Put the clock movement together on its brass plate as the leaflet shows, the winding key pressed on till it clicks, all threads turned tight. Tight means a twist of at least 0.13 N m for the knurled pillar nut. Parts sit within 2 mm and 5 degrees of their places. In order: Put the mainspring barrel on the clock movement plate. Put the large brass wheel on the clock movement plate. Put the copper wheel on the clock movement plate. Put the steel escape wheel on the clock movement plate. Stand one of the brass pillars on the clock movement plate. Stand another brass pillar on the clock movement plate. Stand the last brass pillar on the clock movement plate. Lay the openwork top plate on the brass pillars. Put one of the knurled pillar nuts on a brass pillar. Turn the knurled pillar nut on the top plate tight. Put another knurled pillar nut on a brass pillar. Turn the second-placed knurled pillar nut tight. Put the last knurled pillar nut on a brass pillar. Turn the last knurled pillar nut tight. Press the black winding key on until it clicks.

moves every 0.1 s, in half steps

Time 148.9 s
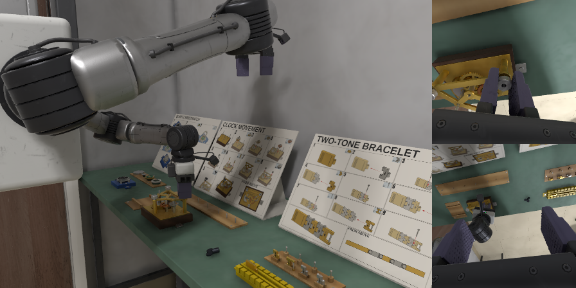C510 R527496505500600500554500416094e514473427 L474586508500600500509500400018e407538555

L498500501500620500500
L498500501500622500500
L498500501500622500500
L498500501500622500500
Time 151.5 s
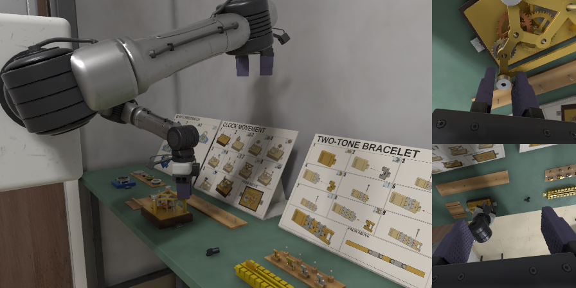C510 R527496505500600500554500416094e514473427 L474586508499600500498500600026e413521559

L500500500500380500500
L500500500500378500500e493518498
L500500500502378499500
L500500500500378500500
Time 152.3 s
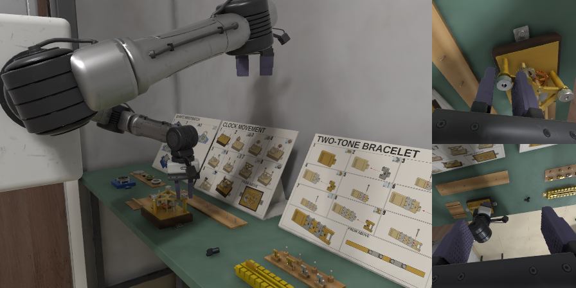C510 R527496505500600500554500416094e514473427 L474586508500600500403500477026e409529558

L500500500500378500500
L500502500500378500500
L500502500500380500500e495520494
L500500500500378500500
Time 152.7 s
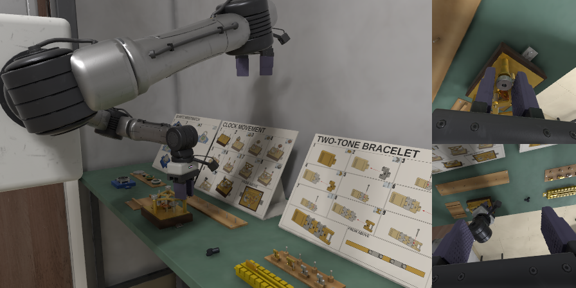C510 R527496504500600500554500416094e514473427 L474587508500600500457500410026e408535556

L500498500500378500500
L500500500498380501500
L502500499500380500500
L500500500500378500500e495522491
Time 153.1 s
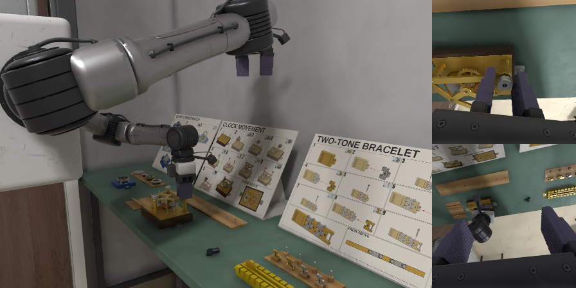C510 R527496505500600500554500416094e514473427 L474586508500600500544500410026e406540554

L500500500500378500500
L500500500500378500500
L500502500500378500500
L500502500500380500474
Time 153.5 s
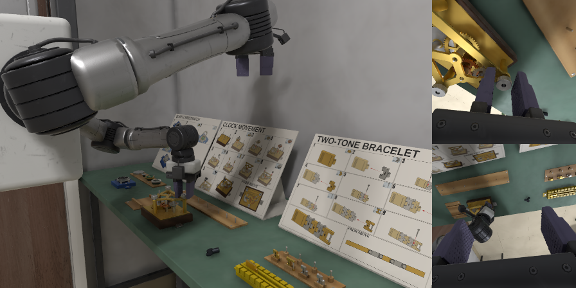C510 R527496505500600500554500416094e514473427 L474586508500600500598500478026e405546552

L500500500500380500500e495526486
L500500500500386500500
L500500500500428500500
L500500500500472500500
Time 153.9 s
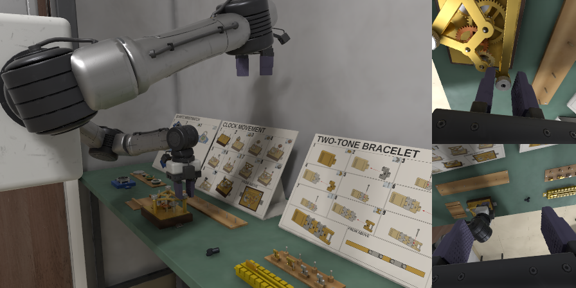C510 R527496505500600500554500416094e514473427 L474586508500600500586500551026e404552549

hold
L500500500
hold
hold
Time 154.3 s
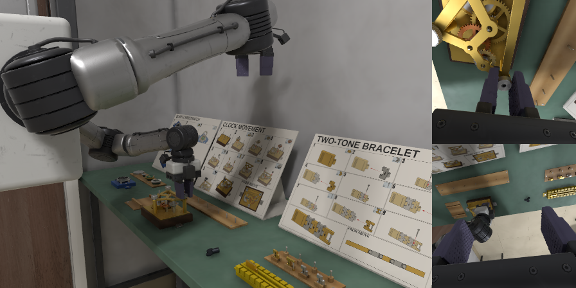C510 R527496505500600500554500416094e514473427 L474586508500600500585500553018e404552549

hold
L500500500502550499500
L500500500502600499500
L500500500500622500500
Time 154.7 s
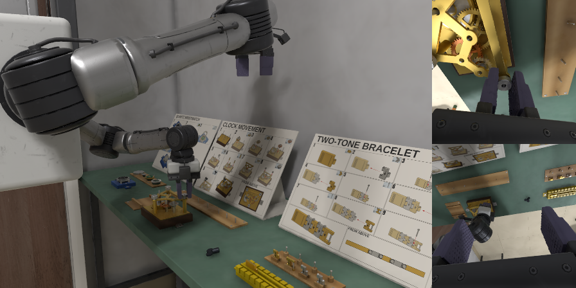C510 R527496505500600500554500416094e514473427 L474586508500600500598500520018e404549550

L500500500500622500500e509464519
L500500500500622500500
L500500500500620500500
L500500500500620500500
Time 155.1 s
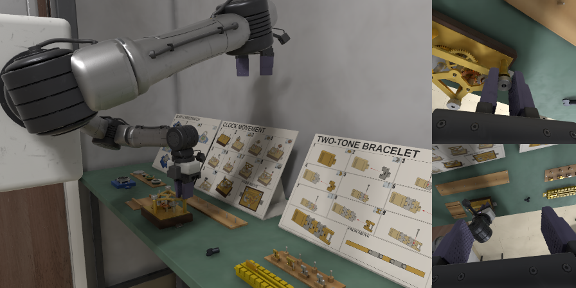C510 R527496505500600500554500416094e514473427 L474586508500600500569500428018e406543553

L500500500500622500500
L500500500500622500500e508468512
L498500501500622500500
L498500501500622500500
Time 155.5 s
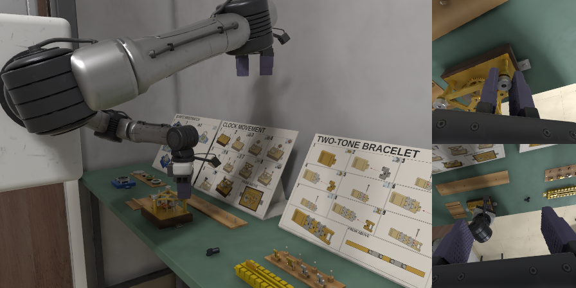C510 R527496504500600500554500416094e514473427 L474586508500600500486500401018e407537556

L498500501500622500500
L498500501500622500500
L498500501500622500500e507472508
L498500501500622500500
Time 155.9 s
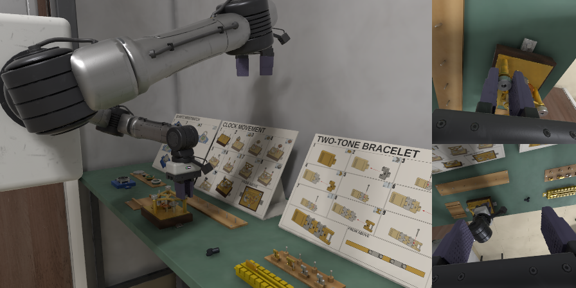C510 R527496504500600500554500416094e514473427 L474586508500600500414500449018e409532557

L500500503500622500500
L500500503500622500500
L500500503500620500500
L500500503500620500500e508478503
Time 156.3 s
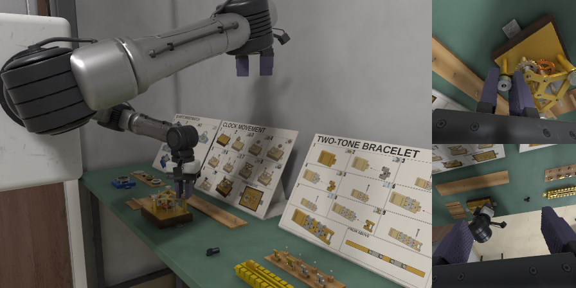C510 R527496504500600500554500416094e514473427 L474586508500600500406500535018e410527558

L500500503500622500500
L501500502500622500500
L501500502500622500500e510476502
L501500502500622500500
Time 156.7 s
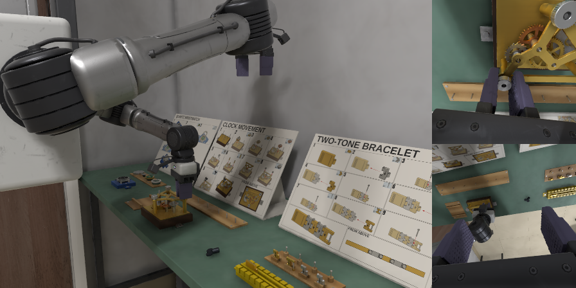C510 R526496504500600500554500416094e514473427 L474586508499600500459500591018e412522558

L501500502500622500510
L501500502500622500508
L501500502499614498500
L501500502499572498500
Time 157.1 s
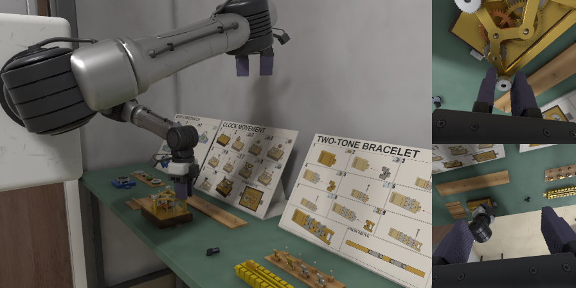C510 R527496505500600500554500416094e514473427 L474587508500600500550500587026e413519559

L500500500500526500500
hold
L502500499500500500500
hold
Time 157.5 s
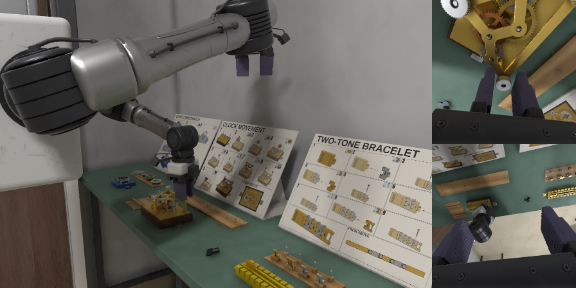C510 R527496504500600500554500416094e514473427 L474587508500600500554500584026e413518559

L500500500
hold
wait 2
L500500500500450500500e502502499
L500500500500400500500
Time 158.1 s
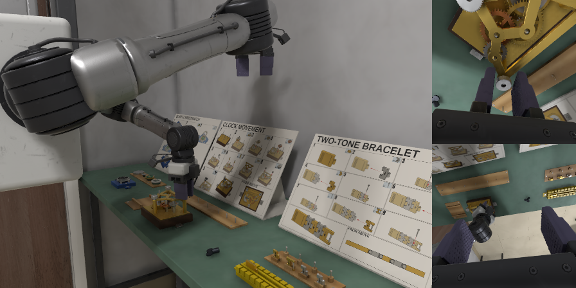C510 R527496505500600500554500416094e514473427 L474587508500600500532500595026e413518559

L500500500500380500500
L500500500500378500500
L500500500500378500500
L500500500500378500500
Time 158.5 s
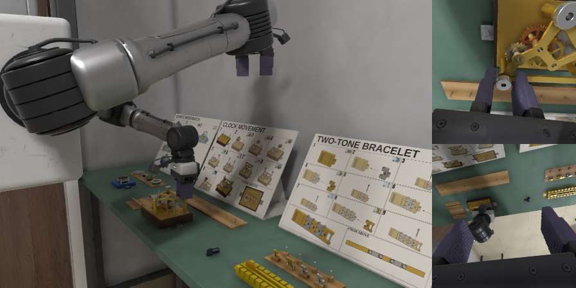C510 R527496505500600500554500416094e514473427 L474586508500600500446500584026e412523559

L500500500500378500500e495518497
L500500500500378500500
L500500500500378500500
L500502500500378500500
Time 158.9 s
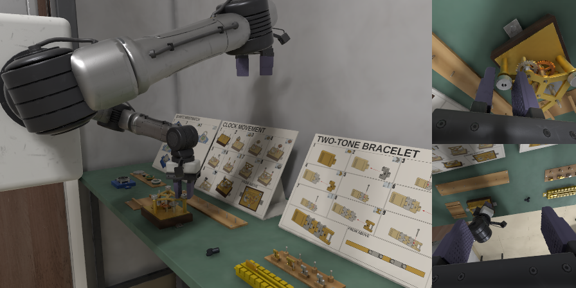C510 R527496505500600500554500416094e514473427 L474586508500600500401500510026e410527558

L500500500500378500500e495518497
L500500500500378500500
L500500500500380500500
L500500500500380500500
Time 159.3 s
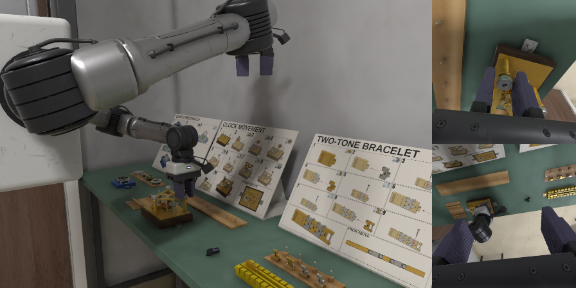C510 R527496505500600500554500416094e514473427 L474586508501600500422500437026e408532557

L500500500500378500500
L500500500500378500500e495520494
L500500500500378500500
L500500500500378500500
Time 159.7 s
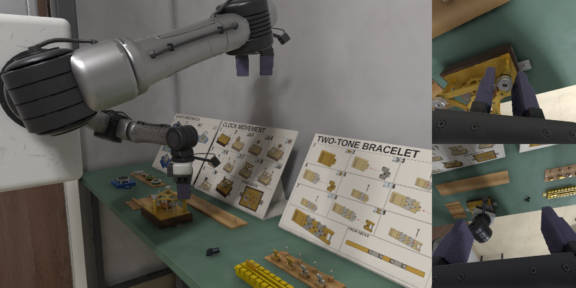C510 R527496505500600500554500416094e514473427 L474586508500600500512500401026e407537556

L502500499500378500500
L500502500500378500500e494524490
L500502500500378500500
L500500500500378500500
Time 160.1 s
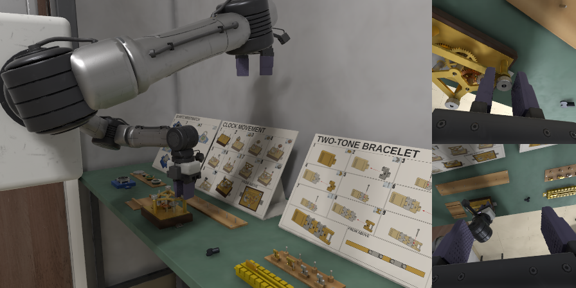C510 R527496505500600500554500416094e514472427 L474587508500600500585500448026e406543553

L500500500500380500500
L500500500500380500474e492526488
L500500500500378500500
L500500500500386500500
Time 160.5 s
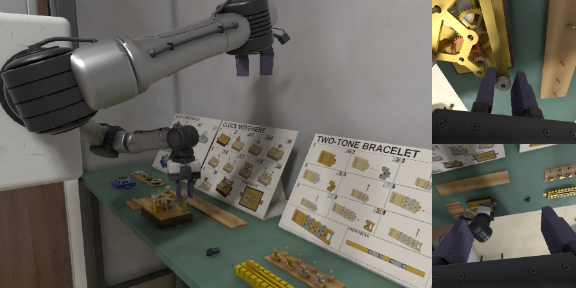C510 R527496505500600500554500416094e514472427 L474586508499600500594501533020e404549550

L499500498500428500500
hold
L502500499502496499500
hold
